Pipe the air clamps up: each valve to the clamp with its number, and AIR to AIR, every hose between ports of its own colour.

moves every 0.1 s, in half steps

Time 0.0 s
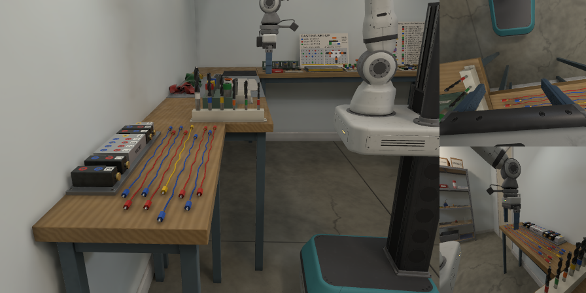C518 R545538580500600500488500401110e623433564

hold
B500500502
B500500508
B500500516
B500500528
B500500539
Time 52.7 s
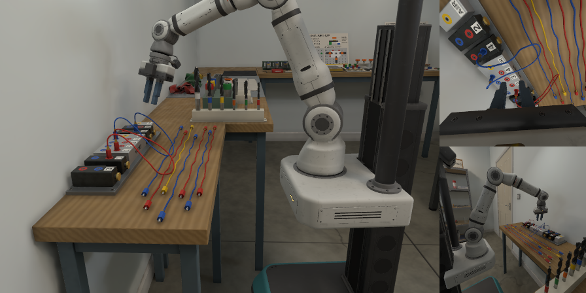C518 R442556540477595479588511454023e539474524

R533490591555484480500
R532496592555484480500
R529500592555484480500
R529504592555484480500
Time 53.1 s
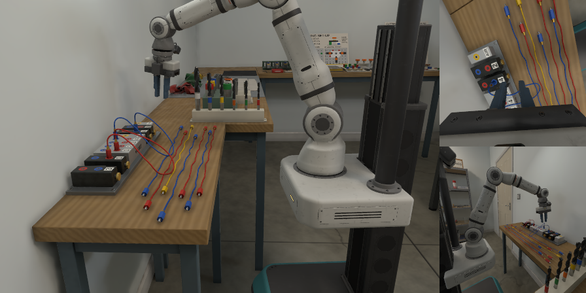C518 R449555559491599514594514469023e540474524

R529510592555484480500
R530516593555484480500
R528526594555484480500
R526540591554484478500
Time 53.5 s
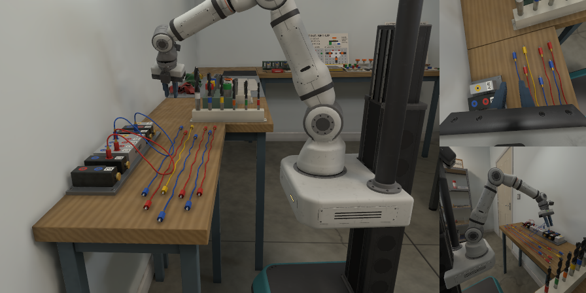C518 R455559578500587549598509484023e538474524

R523566581554484478500
R516588569551484480500
R507598549540486486500
R502596531527492491500
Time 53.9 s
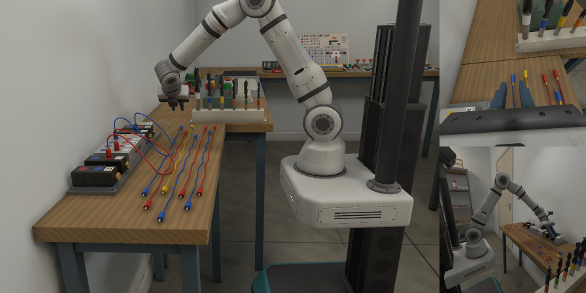C518 R458575591503567574600501495023e528480526

R501578518513496495500
R502558512
R502530508
hold
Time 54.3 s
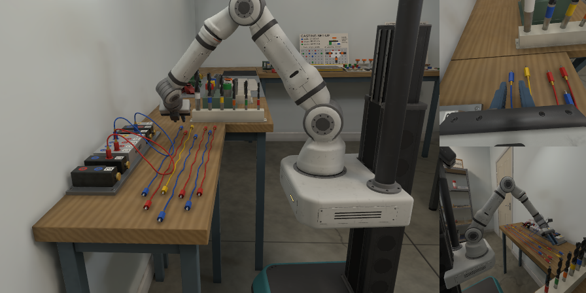C518 R458585593504564576600499496023e521485529

hold
hold
R496518525500508500500
R494536550501514502500
R497550555500512500500
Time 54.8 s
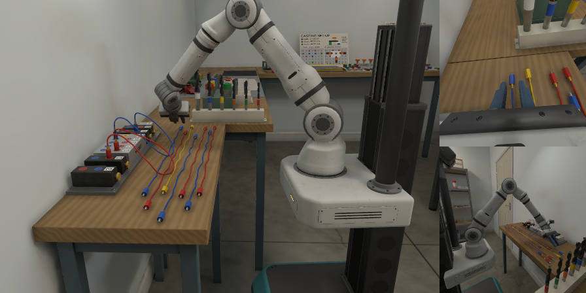C518 R457589598507564576600500491023e517488532

R502546540
R503534521
R500524509
hold
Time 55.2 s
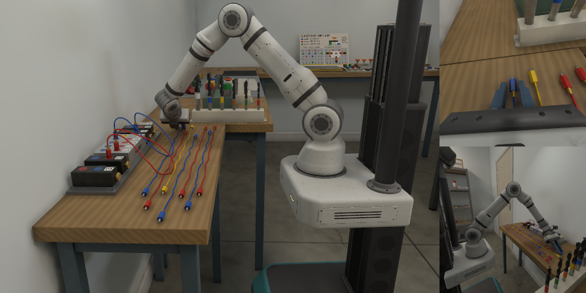C518 R457596604509564576599499489023e513493536

hold
R502504499500500500477
hold
hold
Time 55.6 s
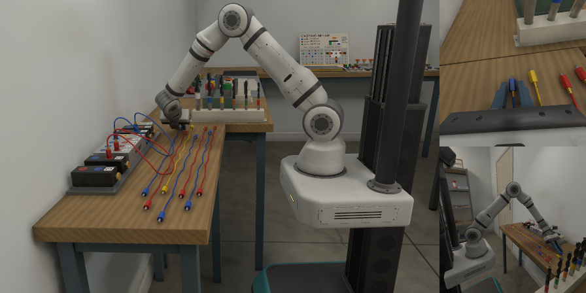C518 R458596603509564576599500489016e513493536

hold
hold
hold
R497498499
R497476490
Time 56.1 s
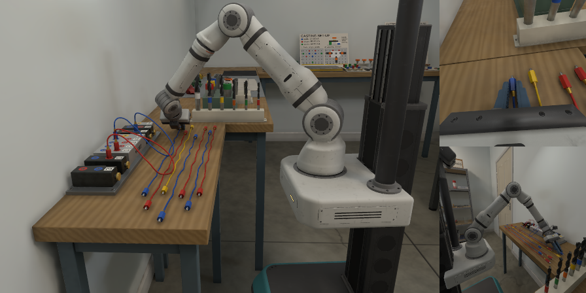C518 R458596603509564576599499489013e513493536

R496444481497500502500
R496412465490502506500
R492398454480506509500
R484400431466510513500
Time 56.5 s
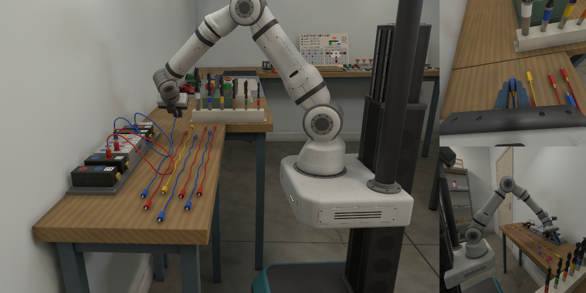C518 R456579596508572569599503486013e522485531

R477412412456514516500
R470432398451514519500
R467450392448514522500
R467464392447514521500
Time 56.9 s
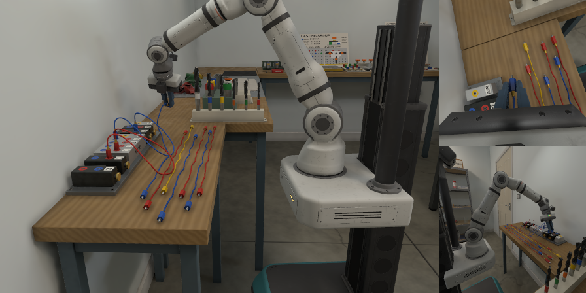C518 R451566575501591541596510474013e531478526

R467472392447516521500
R467478392447516521500
R467482392446516522500
R467484392446514522500
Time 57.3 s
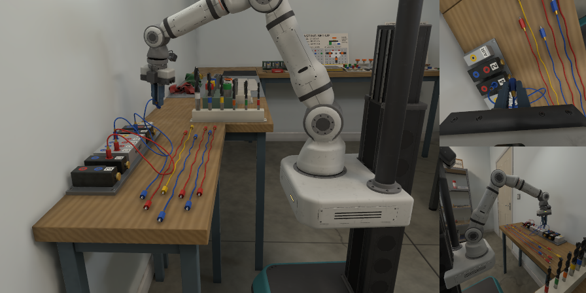C518 R444561553490599506591511460013e534476524

R465486393446514522500
R463488390447516521500
R461488387447516521500
R456490382447514521500
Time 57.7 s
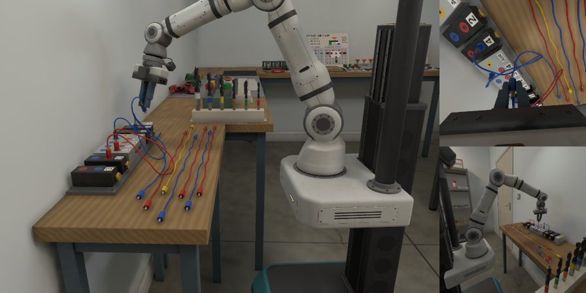C518 R436558530474593472585508448013e536475523

R450492379447514521500
R441498380453514518500
R430506385461512516500
R419524422475508509500
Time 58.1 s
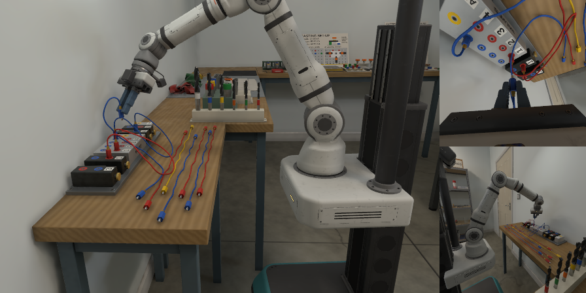C518 R423557507461577449579501439013e532477521

R414544462
R430562489
R455568498500500500500
R481558499
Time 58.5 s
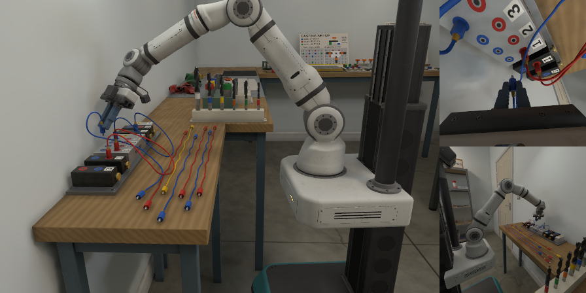C518 R411569504460575448579500439013e518486521

R494544501
R500526500
hold
hold
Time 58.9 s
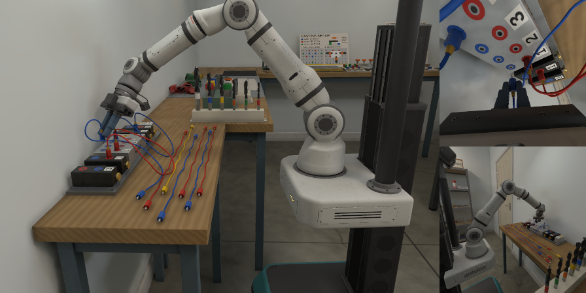C518 R411573504460575448579500439013e515488521

hold
R499512503
R499526503
R499532503
R498526501
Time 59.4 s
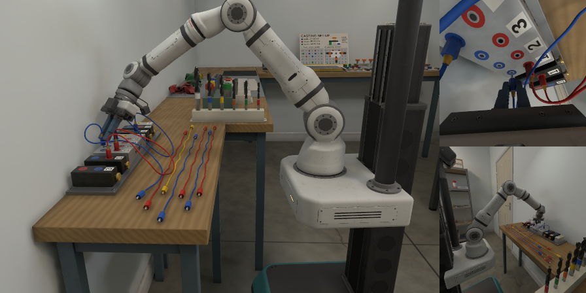C518 R410577504460575448579500439013e514489522

R500526500502500499500
R499532498504500495500
R499542498508500493500
R499552498509500492500
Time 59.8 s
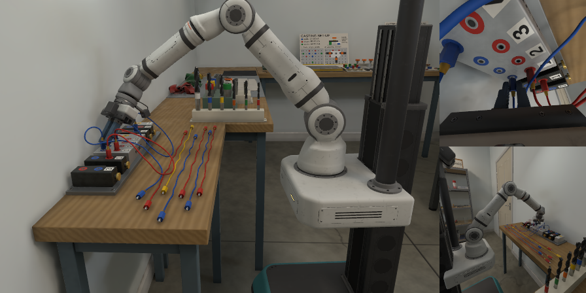C518 R410580504460576449579500439013e512490522

R499552498
R499542498
R500526500502500495500
R502510499498500497500
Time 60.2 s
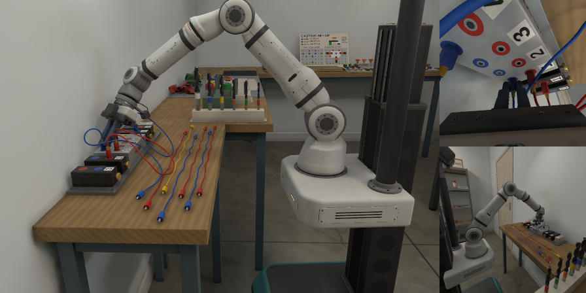C518 R410581504460576449579501439013e512491522

R503502501497500499500
R503496501
R503494501498500501500
hold
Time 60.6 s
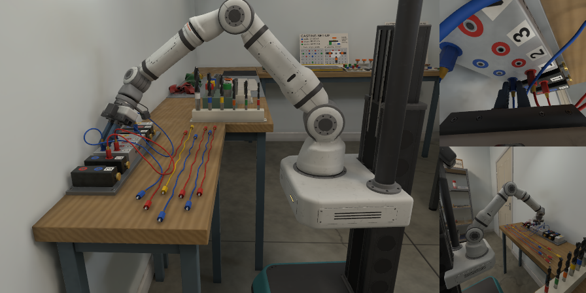C518 R410581504460576448579500439013e513490522

hold
R502494499500498500510
hold
hold
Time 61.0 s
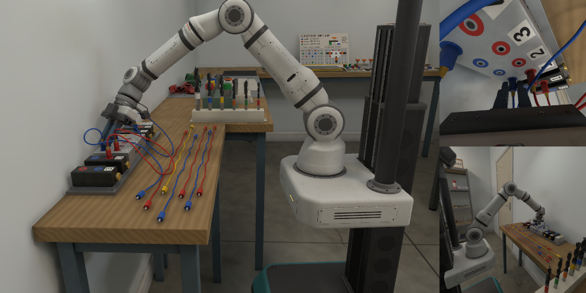C518 R410580504460576448579500439020e512490522

R503496501498500501500
R503498505
R513476518
R526450534499502498500
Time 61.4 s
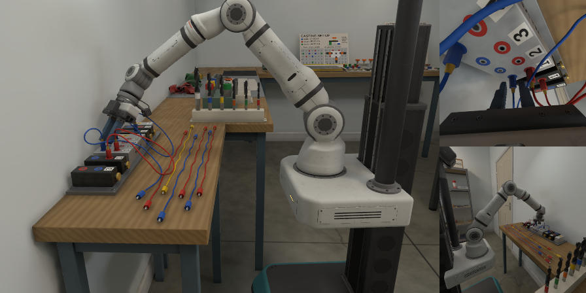C518 R412577506460575448579500439023e514489522

R540428546496506493500
R545420550494514485500
R546424541489526476500
R546434524483536466500
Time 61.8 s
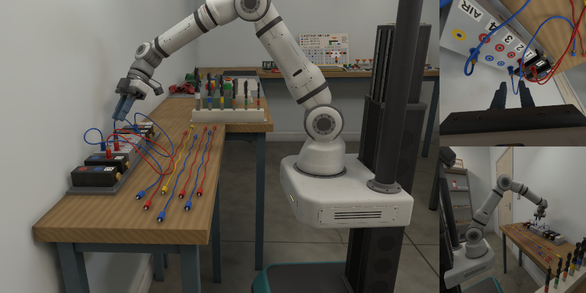C518 R421562515462577448570487429023e524482525

R547448501482540460500
R546460483482542460500
R545472465482542460500
R543482457481542458500
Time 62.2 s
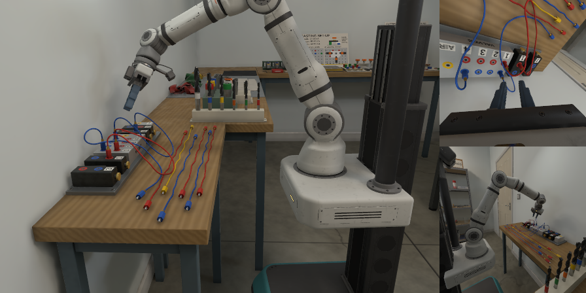C518 R430554511470580448539461417023e532477522

R538490453481542458500
R534494451480542461500
R532496452480542461500
R530498451480542461500
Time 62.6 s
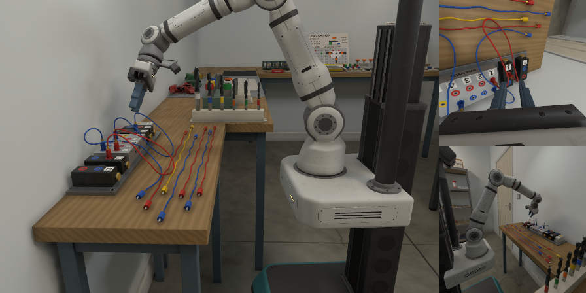C518 R437553501477580445499444417023e536475519

R527500450481542458500
R527502450481542458500
R525504451480542461500
R527506450480542461500
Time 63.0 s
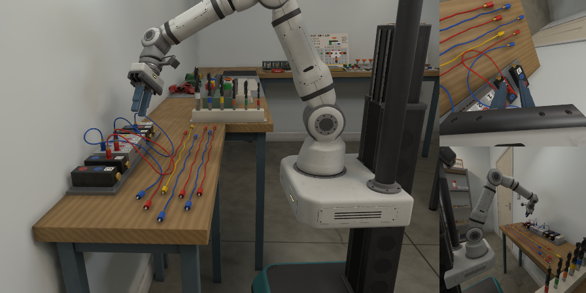C518 R443554491482579441459439432023e538474516

R527506450480542461500
R525508451481542458500
R525510451482542460500
R524514449482542460500
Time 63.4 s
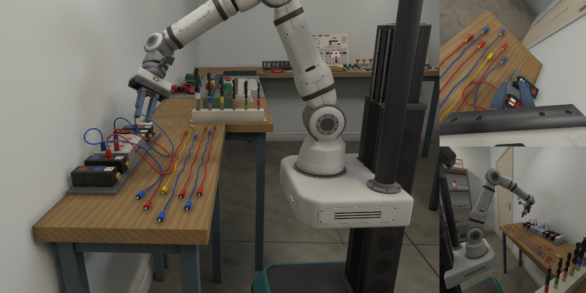C518 R448556481486575435426449457023e539473514

R524520449480542461500
R522526450480542461500
R521534451480542461500
R517542453482542460500
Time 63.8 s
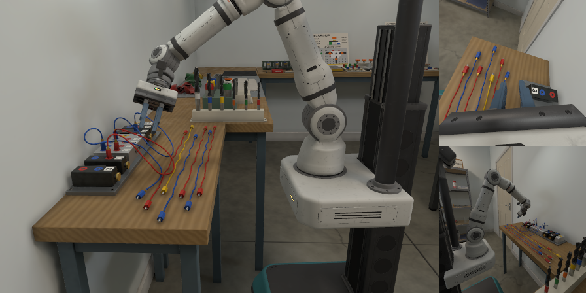C518 R453562471486569429406469488023e540473512

R512554461482542460500
R507562468480542461500
R501572474483536466500
R499578478487528473500
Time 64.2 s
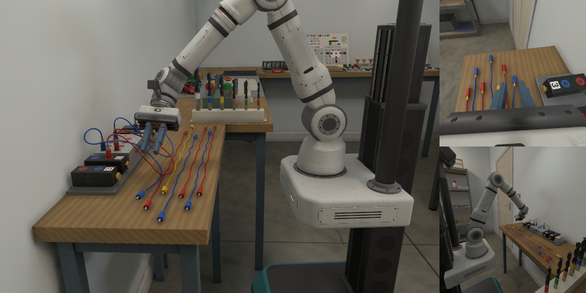C518 R454575464484565425402496517023e534476510

R496572481494516485500
R497556486
R498530492
hold
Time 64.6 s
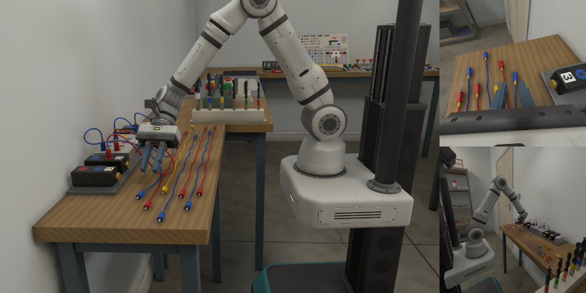C518 R453585462483564425402500522023e526480509

hold
hold
R488520475
R477540451
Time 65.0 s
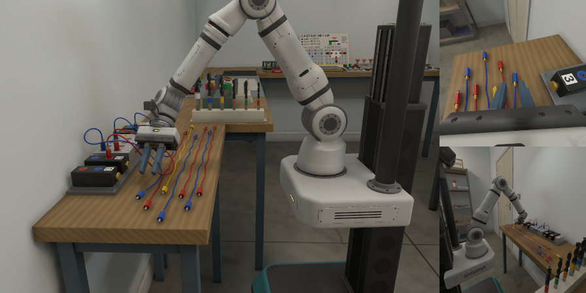C518 R452587459483564425402500522023e525481508

R478552446
R488546463
R496532481
R499522489
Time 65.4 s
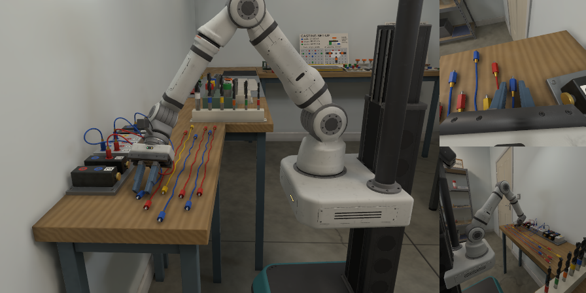C518 R449596452483564425402500522023e517486504

R501510497
hold
hold
R500502500500500500477
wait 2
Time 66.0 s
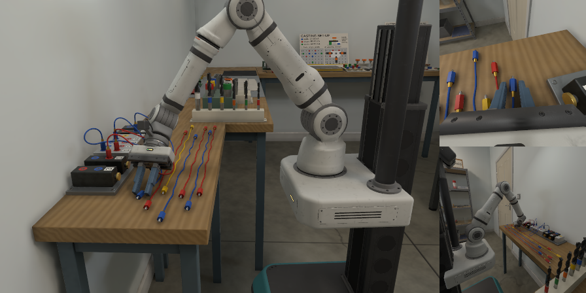C518 R449596452483564425402500522022e516487503

hold
hold
hold
R500488504
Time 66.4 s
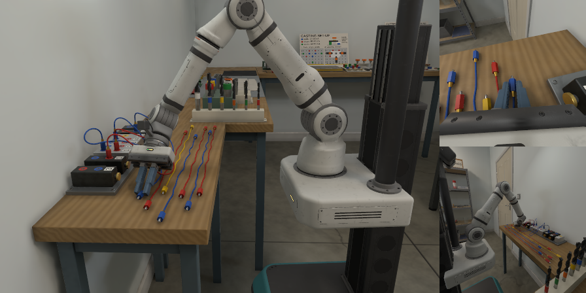C518 R449596452483564425402500522013e516487503

R503462514
R506432522513496502500
R506416527532488505500
R501414530546482508500
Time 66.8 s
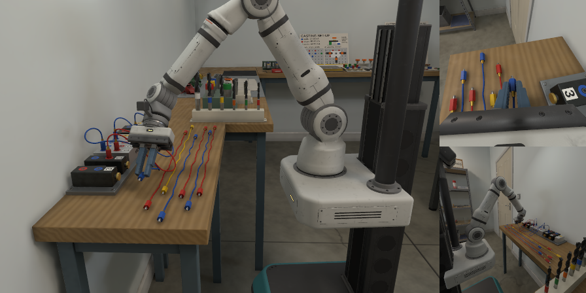C518 R450583456485573434401495516013e525480505

R497420531551480508500
R490430535553480509500
R484438537553480509500
R477446541553480509500
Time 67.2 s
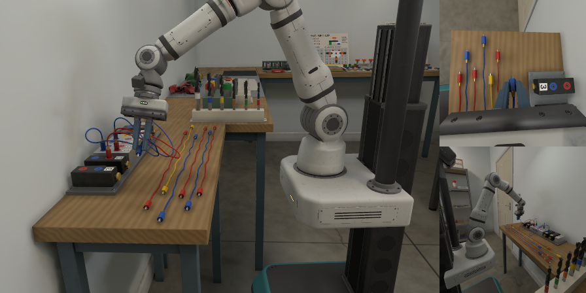C518 R448569464488592462401486498013e536475503

R469454543553480509500
R465464543555480508500
R461470545555480508500
R458474547554480511500
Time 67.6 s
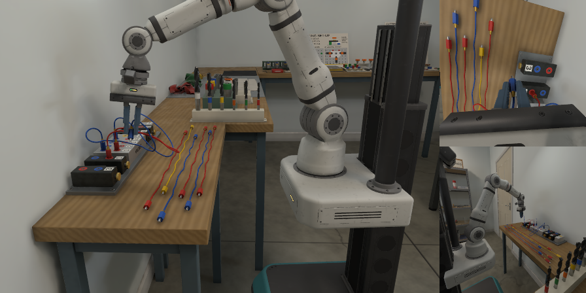C518 R440561473485599497404484479013e535476499

R456476548554480511500
R452480546553480509500
R448486546553480509500
R440492543553480509500
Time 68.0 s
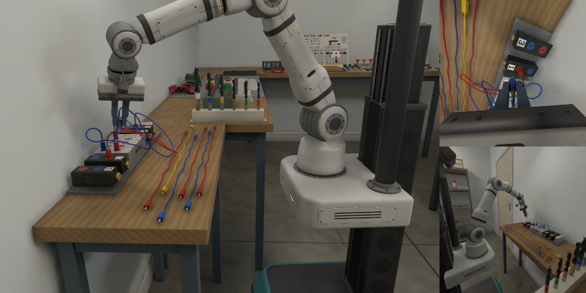C518 R430558482476592530409490460013e529480495

R433498540553480509500
R424514532548482507500
R418534521539484508500
R428552511526490506500
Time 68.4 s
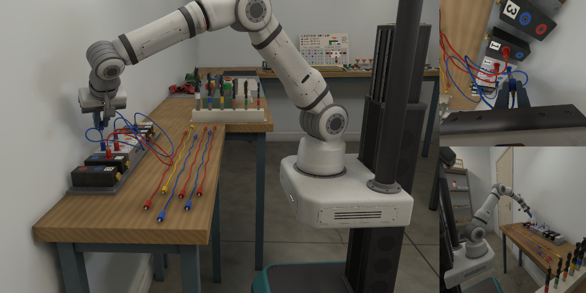C518 R415561488467578553414499448013e518488489

R450564505
R473560501503498501500
R489550501
R498532501
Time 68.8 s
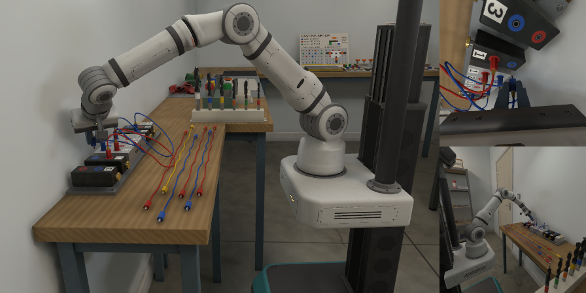C518 R409573488466576555415501447013e511496486

R501516502
hold
hold
hold
R501512497
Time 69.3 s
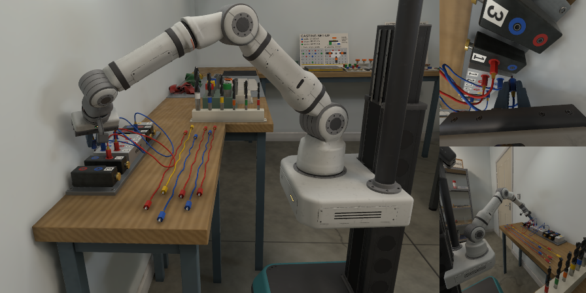C518 R409574488466576555415500447013e510496486

R501522497
R501528497
R499524498
R500526500499500498500
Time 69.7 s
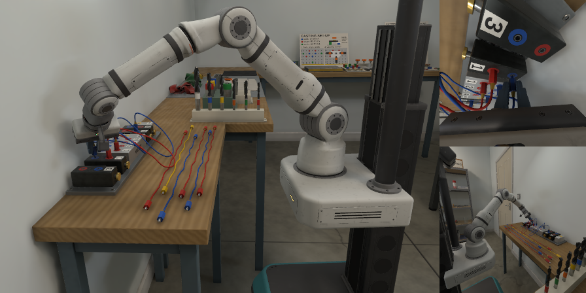C518 R409579488466576555415500447013e509498485

R500532500496500498500
R499544503493500495500
R499552503491500492500
R499554503490500490500
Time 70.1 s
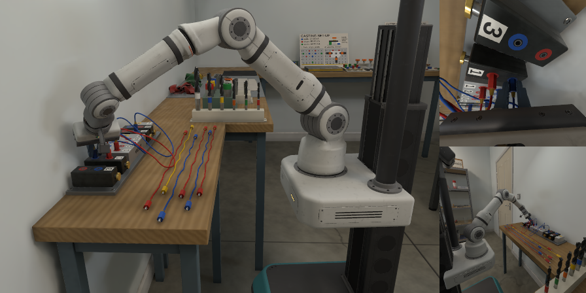C518 R409581488466577554415499447013e508499485

R499542503493500492500
R501526502498500497500
R501510502503500498500
R501502502503502498500
